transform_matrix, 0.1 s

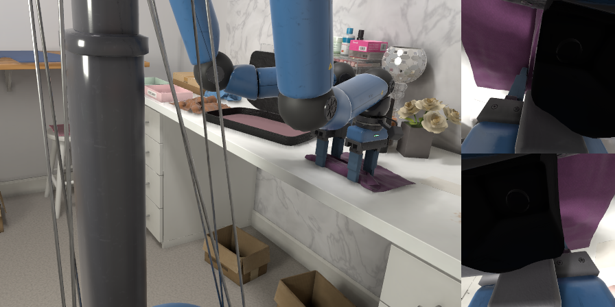R 476 -75 766, 0 -1 -100, 100 2 0, 43. L 477 41 764, 0 0 -100, -100 -1 0, 44. Base. Camera -302 -709 1126, 50 80 -32, 86 -51 6
right matrix: -0.015 1.000 -0.003 0.476 1.000 0.015 -0.005 -0.075 -0.005 -0.003 -1.000 0.766; gripper: 0.043
left matrix: 0.008 -1.000 -0.004 0.477 -1.000 -0.008 0.001 0.041 -0.001 0.003 -1.000 0.764; gripper: 0.044
base: 0.000 0.000 0.000

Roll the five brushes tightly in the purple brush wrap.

right matrix: -0.016 1.000 -0.002 0.476 1.000 0.016 -0.005 -0.075 -0.005 -0.002 -1.000 0.766; gripper: 0.042
left matrix: 0.009 -1.000 -0.002 0.477 -1.000 -0.009 0.001 0.041 -0.001 0.002 -1.000 0.764; gripper: 0.042
